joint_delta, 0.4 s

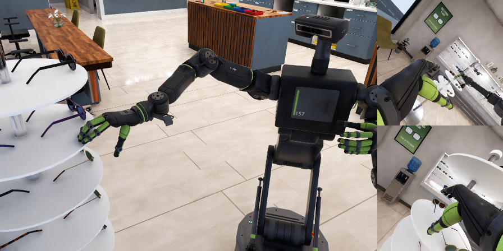R joints -47 136 14 58 -140 23 -76, 678 -629 1196, 55 -40 -73, 59 -43 68, 96, tips 15 -12 123, 21 109 123, 4 110 125, -13 108 121, -28 104 102. L joints 33 14 -2 128 69 -66 72, 430 42 1222, -8 -100 0, -99 8 -12, 96, tips 15 12 123, 21 -106 124, 4 -106 125, -13 -107 122, -28 -104 102. Torso joints 424. Camera 1326 -184 1685, -84 -24 -49, -27 96 0

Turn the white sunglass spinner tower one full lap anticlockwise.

R558479466558518511476494i499493502m500491501r500497500 L501500500501499499502500
